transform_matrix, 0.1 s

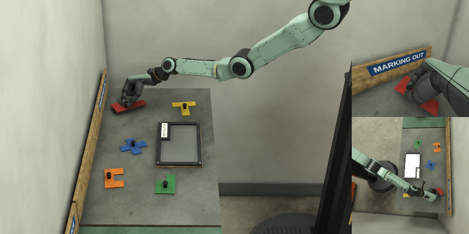R 818 -273 46, 43 43 -79, 71 -71 0, 3, tips 20 41 149, 21 73 150, 8 53 81, -14 49 72. Camera 586 1726 1344, 1 -82 -57, -100 -1 0
matrix: 0.560 0.706 0.434 0.818 0.558 -0.708 0.432 -0.273 0.612 0.000 -0.791 0.046; gripper: 0.003; thumb: 0.020 0.041 0.149; index: 0.021 0.073 0.150; middle: 0.008 0.053 0.081; ring: -0.014 0.049 0.072

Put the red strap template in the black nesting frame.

matrix: 0.559 0.707 0.434 0.818 0.558 -0.708 0.433 -0.272 0.613 0.000 -0.790 0.056; gripper: 0.000; thumb: 0.020 0.049 0.146; index: 0.022 0.065 0.148; middle: 0.008 0.053 0.078; ring: -0.013 0.050 0.070
